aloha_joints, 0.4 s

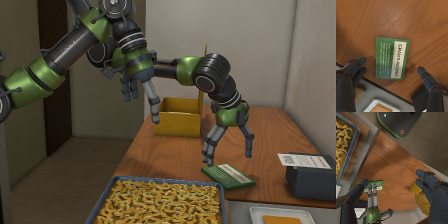R joints -18 -1 133 -20 -110 -116, 432 -101 205, 4 36 -93, -62 74 25, 102, tips 0 -60 145, 12 59 147, -12 59 147. L joints -29 35 57 -36 -72 -115, 655 -33 63, 0 0 -100, 86 50 0, 110, tips 0 64 146, 12 -63 147, -12 -63 147. Torso joints 641. Base. Camera 570 -924 419, -9 96 -26, 99 10 3
[-0.514, 0.605, 0.990, -0.623, -1.260, -2.008, 0.87, 0.000, 0.064, 0.146, 0.012, -0.063, 0.147, -0.012, -0.063, 0.147, -0.306, -0.012, 2.328, -0.352, -1.913, -2.027, 0.81, 0.000, -0.060, 0.145, 0.012, 0.059, 0.147, -0.012, 0.059, 0.147, 0.641, 0.000, 0.000, 0.000]

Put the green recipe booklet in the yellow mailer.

[-0.517, 0.638, 0.808, -0.659, -1.139, -1.908, 0.88, 0.000, 0.065, 0.146, 0.012, -0.063, 0.147, -0.012, -0.063, 0.147, -0.306, -0.013, 2.329, -0.352, -1.913, -2.027, 0.81, 0.000, -0.061, 0.145, 0.012, 0.059, 0.147, -0.012, 0.059, 0.147, 0.641, 0.000, 0.000, 0.000]
